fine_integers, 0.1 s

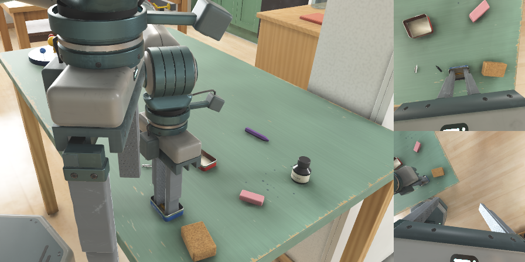R 584 -426 207, 0 0 -100, 0 -100 0, 128. L 616 -213 12, -2 -2 -100, 57 -82 0, 28. Camera 652 -690 471, 3 85 -53, 100 0 4
58415,-42557,20672,-31400,-12,26,12800,61638,-21333,1249,29869,9402,-344,2770

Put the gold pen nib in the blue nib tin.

58430,-42564,20652,-31409,-10,14,12800,61693,-21357,1229,29867,9406,-347,4270
